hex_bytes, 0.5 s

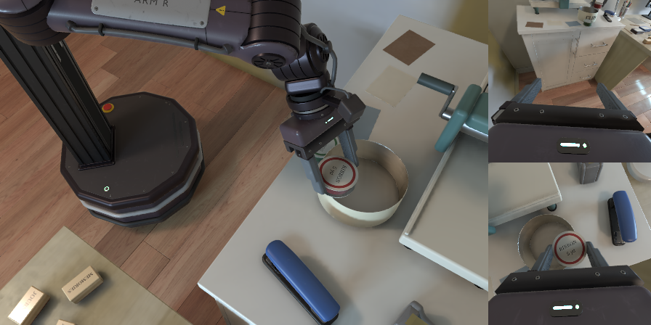R 113 560 337, 31 87 -38, -77 0 -63, 63. L -114 555 1022, 45 49 -74, -85 -3 -53, 110. Camera 660, -5 84 54, 100 6 0

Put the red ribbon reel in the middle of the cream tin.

83B58C8FB8587FF77776B7FE7FF7FC800800800000
